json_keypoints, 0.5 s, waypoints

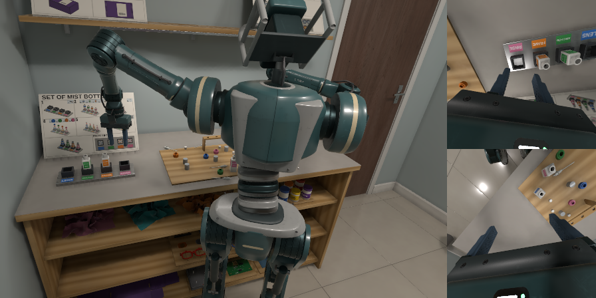R 416 3 256, 0 0 -100, 0 100 0, 110. L 190 606 144, 0 -1 -100, -14 99 -1, 47. Base. Camera -767 36 663, 89 11 -44, 17 -98 8
{"right": {"points": [416.4, 3.0, 376.1, 416.4, -62.1, 256.2, 416.4, 67.9, 256.1]}, "left": {"points": [190.0, 607.9, 264.1, 184.9, 639.6, 143.6, 194.5, 572.9, 144.5]}, "base": [0.0, 0.0, 0.000]}

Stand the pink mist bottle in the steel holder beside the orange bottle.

{"right": {"points": [416.5, 3.0, 376.1, 416.5, -62.0, 256.1, 416.5, 68.0, 256.1]}, "left": {"points": [277.7, 444.8, 262.7, 291.9, 469.3, 141.4, 265.1, 407.6, 144.5]}, "base": [-0.2, 0.0, 0.000]}
